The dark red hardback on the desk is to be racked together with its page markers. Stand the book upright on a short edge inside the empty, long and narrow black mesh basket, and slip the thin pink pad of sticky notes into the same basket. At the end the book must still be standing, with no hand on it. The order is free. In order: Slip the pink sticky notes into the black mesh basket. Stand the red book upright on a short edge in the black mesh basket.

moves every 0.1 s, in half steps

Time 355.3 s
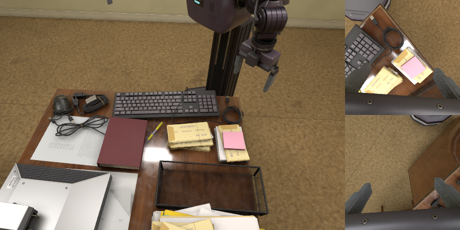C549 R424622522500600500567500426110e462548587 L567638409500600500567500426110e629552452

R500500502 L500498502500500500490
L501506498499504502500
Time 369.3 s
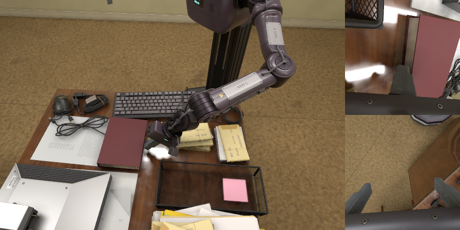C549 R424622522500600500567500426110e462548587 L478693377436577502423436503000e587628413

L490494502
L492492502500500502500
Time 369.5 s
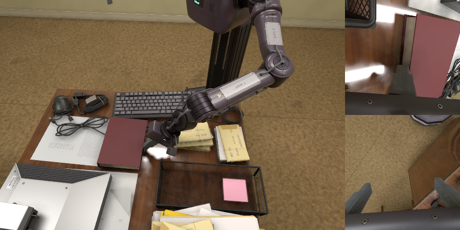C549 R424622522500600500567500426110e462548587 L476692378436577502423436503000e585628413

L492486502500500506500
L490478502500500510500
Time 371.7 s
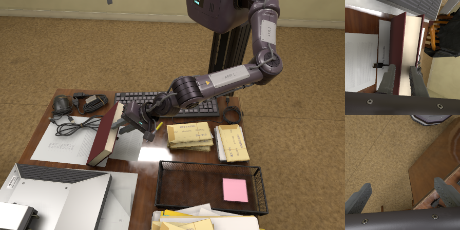C549 R424622522500600500567500426110e462548587 L454666378421561503439421502024e575625412

L464480505500500510500
L468482506501500512500
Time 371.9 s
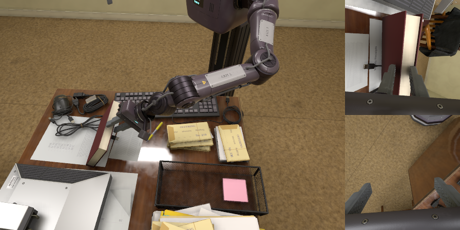C549 R424622522500600500567500426110e462548587 L449664378418557503443418502024e573625413

L476486504500500510500
L482492502500500508526
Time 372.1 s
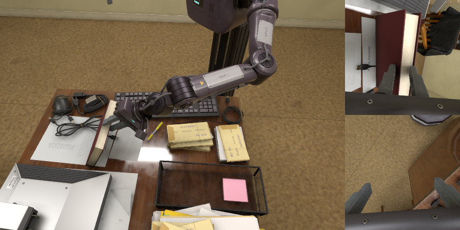C549 R424622522500600500567500426110e462548587 L447663379416554504446416502024e571625413

L492494500
hold
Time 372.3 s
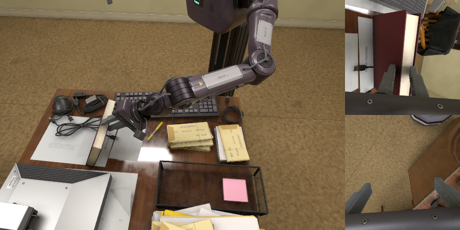C549 R424622522500600500567500426110e462548587 L446663379416554504446416502024e571626413

hold
hold
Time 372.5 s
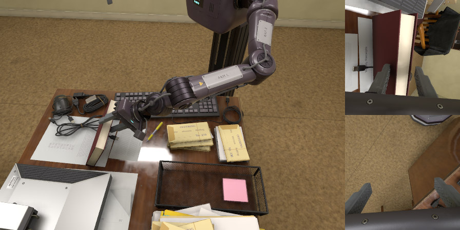C549 R424622522500600500567500426110e462548587 L446663379416554504447416502049e571626413

hold
L501498504498498500500
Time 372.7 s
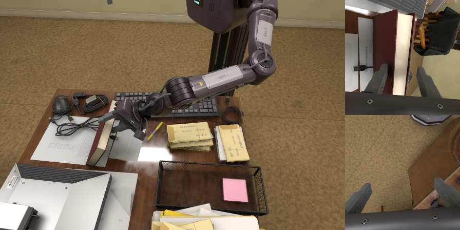C549 R424622522500600500567500426110e462548587 L446663379416554503446416502050e571626413

L499500504495496497500
L497504505493494489500
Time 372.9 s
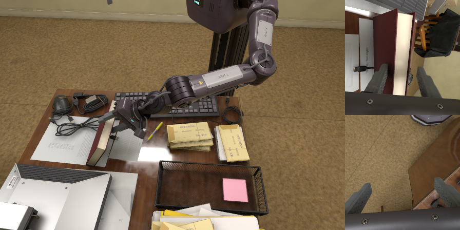C549 R424622522500600500567500426110e462548587 L446663379417555501445417503050e571626413

L494506508490490484500
L492508510485488479500
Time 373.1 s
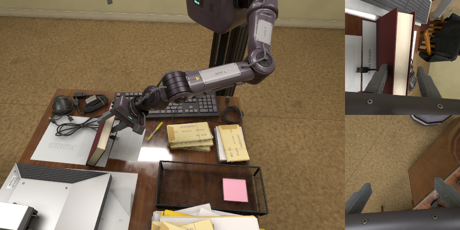C549 R424622522500600500567500426110e462548587 L445664379421561495439421504050e570625413

L495508512482486476500
L494506510482486476500
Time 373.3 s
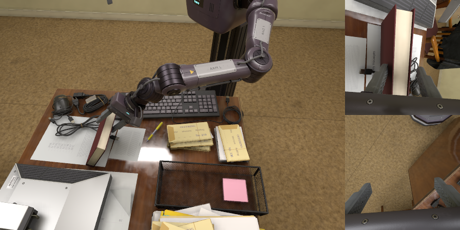C549 R424622522500600500567500426110e462548587 L445665380428567486431428506050e567623413

L495508512484486477500
L495510512484486477500
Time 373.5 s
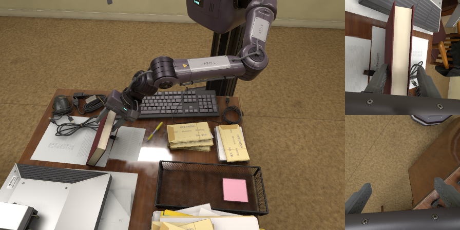C549 R424622522500600500567500426110e462548587 L444666381435572478425434507050e564621414

L493512512484486475500
L493514514484484475500
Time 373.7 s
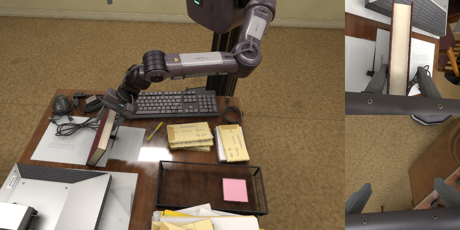C549 R424622522500600500567500426110e462548587 L443668382443577470419442506050e558620415

L491514515482484478500
L493512514482486478500
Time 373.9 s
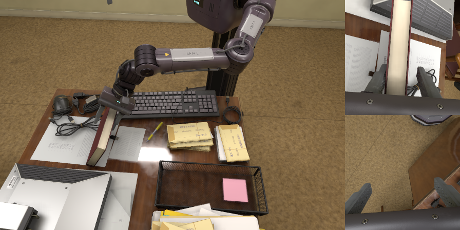C549 R423622522500600500567500426110e462548587 L442669383452579461413450505050e552618417

L497510511487490481500
L498506509491492488500
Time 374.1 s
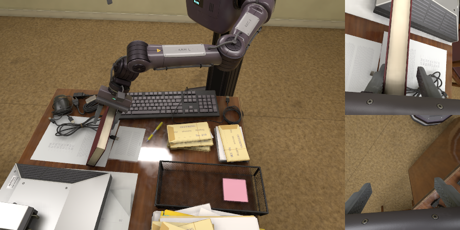C549 R423622522500600500567500426110e462548587 L442670384459580456410456504050e547617420

L501504506
L501500504500498498500
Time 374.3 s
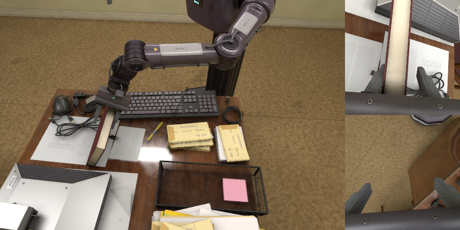C549 R423622522500600500567500426110e462548587 L441671385460580455410457504050e545617421

hold
L502498500500500500460
L504498501500500500460
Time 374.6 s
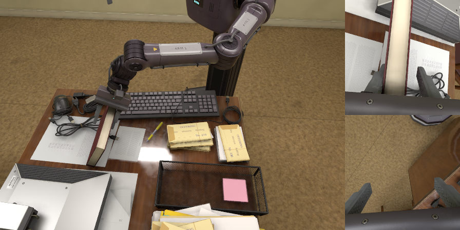C549 R423622522500600500567500426110e462548588 L441671385461580455409458503050e544616421

L504498501500500500460
hold
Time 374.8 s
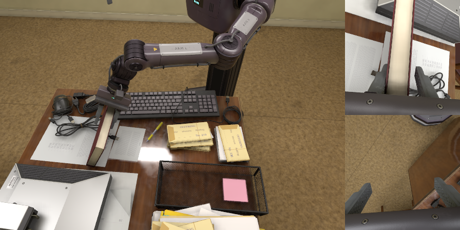C549 R423622522500600500567500426110e462548588 L441671385461580455409458503036e545616421

L502498500500500500464
hold
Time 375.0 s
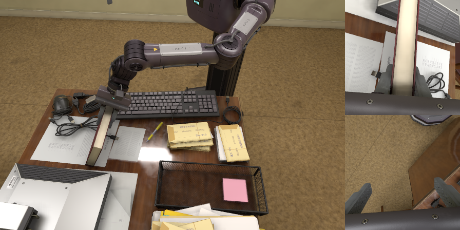C549 R423622522500600500567500426110e462548588 L441671385461580455409458504030e544616421

hold
hold
hold
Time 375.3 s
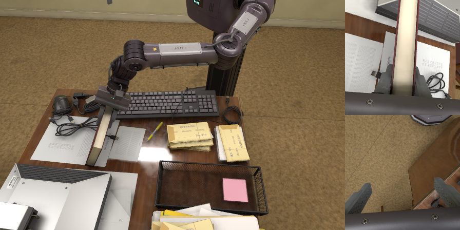C549 R423622522500600500567500426110e462548587 L441671385461580455409458504030e544616421

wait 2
L502488501
L504476501
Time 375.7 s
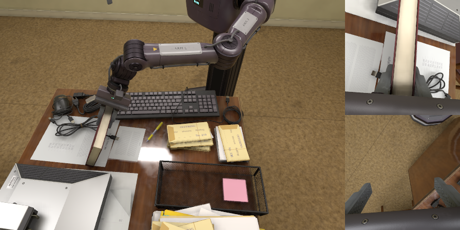C549 R423622522500600500567500426110e462548587 L441671385462580455409458503030e544616421

L506452500505496505500
L512432497511492510500
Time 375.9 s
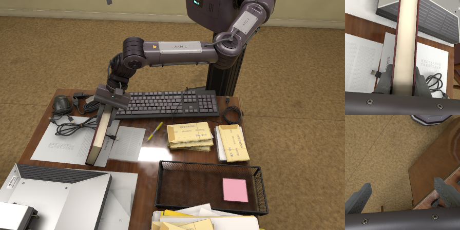C549 R423622522500600500567500426110e462548588 L442667385461581456409458501030e544615421

L523422494516486515500
L531426490521484517500
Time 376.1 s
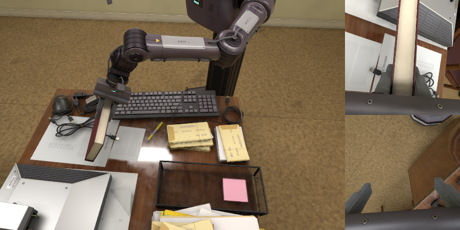C549 R423622522500600500567500426110e462548588 L444659384460582459412454494030e546612420

L534440487525482518500
L535456485525482518500
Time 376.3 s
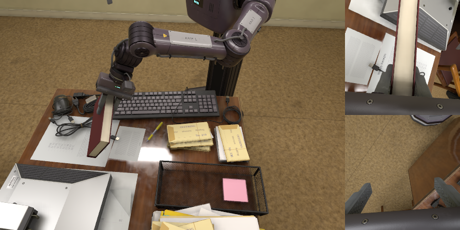C549 R423622522500600500567500426110e462548588 L447652383457583465416449483030e549611418

L535462483525482518500
L539464482525482517500
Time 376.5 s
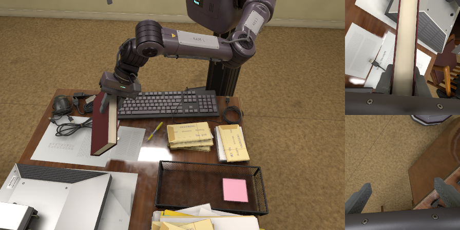C549 R423622522500600500567500426110e462548588 L451649380454583470421446472030e553611416

L545468483525482517500
L549472480523482519500e547502482
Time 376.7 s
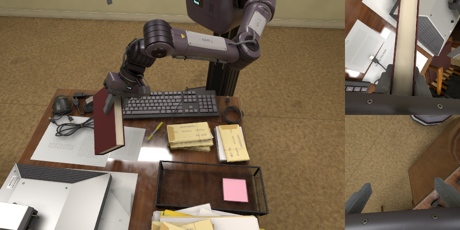C549 R423622522500600500567500426110e462548588 L455645378451583475426445462030e557612414

L553478474523482519500e559500481
L557480471525484518500e562494483
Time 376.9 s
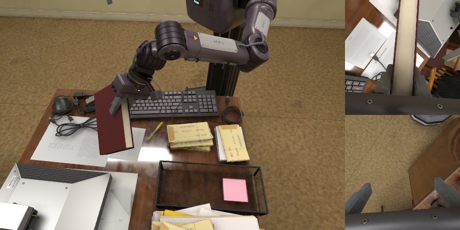C549 R423622522500600500567500426110e462548588 L461643376446582479433444451030e564611412

L559484473525484517500e560492485
L557486473525482517500e559498489
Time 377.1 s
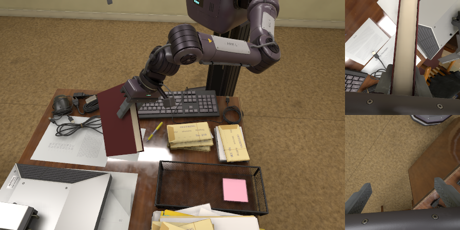C549 R424622522500600500567500426110e462548588 L467642372443580484440445442030e571611410

L559488471525482518500e562502493
L563490470523482519500e563506495
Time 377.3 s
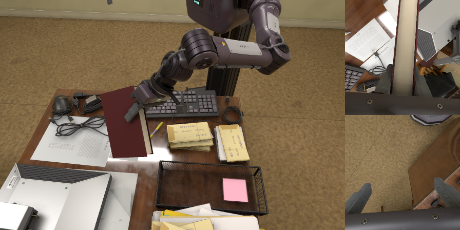C549 R424622522500600500567500426110e462548588 L473642369438578488447448433030e578611409

L566494467523482517500
L568500467525482517500
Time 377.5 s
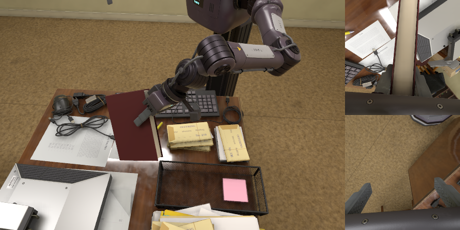C549 R424622522500600500567500426110e462548588 L480641365434575491455452425030e585612409

L568502467525482518500
L568502467525482518500
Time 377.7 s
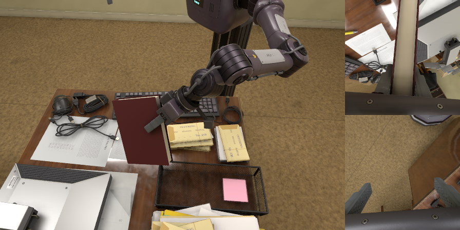C549 R424622522500600500567500426110e462548588 L488642361430571493464457417030e592614410

L568500467525482517500
L567502465525482517500
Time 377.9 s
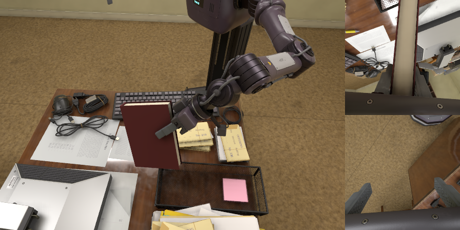C549 R424622521500600500567500426110e462548588 L495643357426568495472464411030e597615411

L571506464523482519500
L575510463525482518500
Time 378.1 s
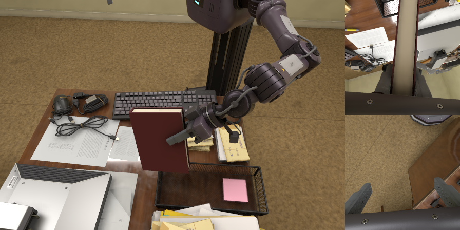C549 R424622522500600500567500426110e462548588 L503644353422563496481471406030e602616412

L577510460525482518500
L575512461525482517500
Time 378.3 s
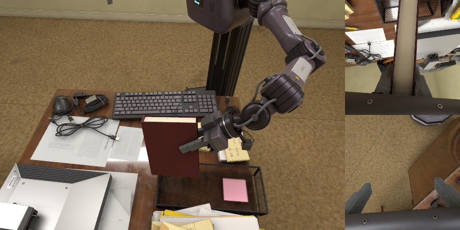C549 R424622521500600500567500426110e462548587 L511646348418558497489480403030e606617413

L573516463525482517500
L566516467523484517500
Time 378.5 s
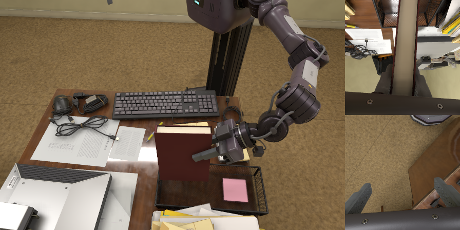C549 R424622521500600500567500426110e462548587 L519648343415553497496489401030e609617414

L553514474518486514500
L537510483513490511500
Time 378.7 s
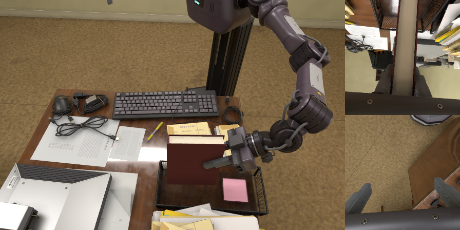C549 R424622521500600500567500426110e462548587 L526650340413549496502496400030e610618414

L519502493508494506500
hold
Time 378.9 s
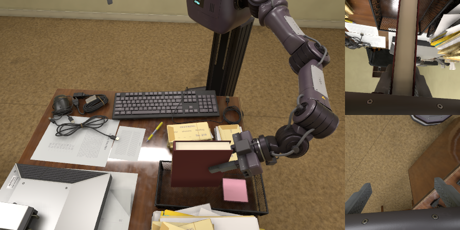C549 R424622521500600500567500426110e462548587 L528651338412547496505500400030e609618414

L500494506
hold
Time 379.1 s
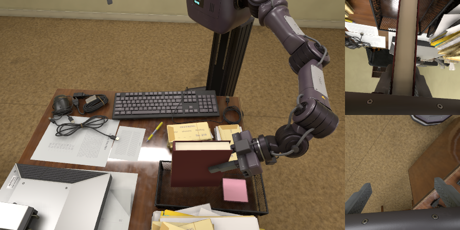C549 R424622522500600500567500426110e462548587 L528651338412548496505500400030e609618414

L501496506
L501506504
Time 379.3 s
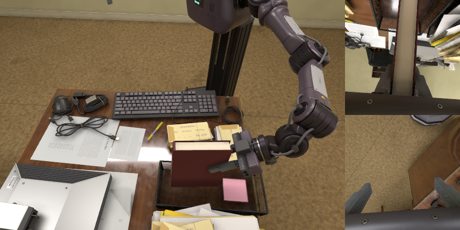C549 R424622522500600500567500426110e462548587 L528652338412548496505500400030e609618414

L501520504
L501536506500500500500
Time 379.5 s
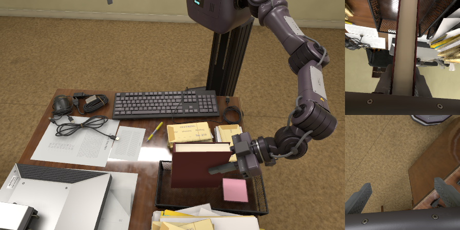C549 R424622521500600500567500426110e462548587 L528654338412548496505500400030e609619414

L501546506501498498500
L500540506
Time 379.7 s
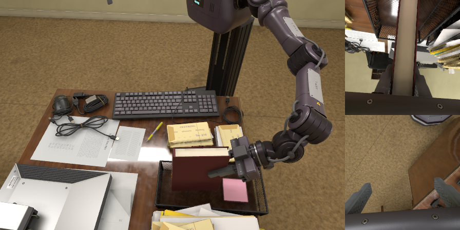C549 R424622521500600500567500426110e462548587 L528660338413549495506500400030e609620415

L500530506500500500500
L501518504
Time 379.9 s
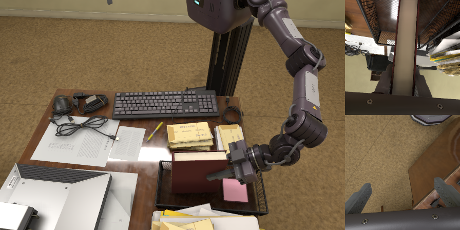C549 R424622521500600500567500426110e462548587 L528664338413550495506501400030e608621415

L501512506
L500506506
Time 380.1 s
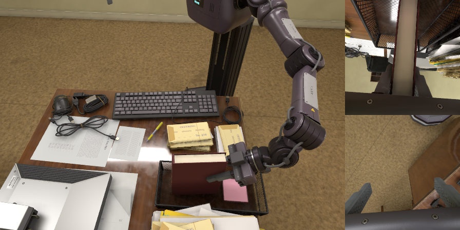C549 R424622521500600500567500426110e462548587 L528666338414550495506501400030e607622415

L500504506
hold
